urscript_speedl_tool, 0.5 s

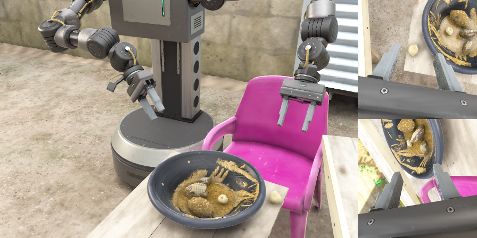R -78 491 969, 50 65 -57, -43 76 49, 49. L 303 478 853, -34 75 -56, -86 0 51, 55. Camera 1101, -1 47 88, 100 2 0

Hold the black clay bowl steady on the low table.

speedl(in_tool([0.001, 0.063, 0.054, 0.00, 0.00, 0.00]), a=5) # right
rq_move(141) # right
speedl(in_tool([-0.053, -0.001, 0.062, 0.00, 0.00, 0.00]), a=5) # left
rq_move(128) # left
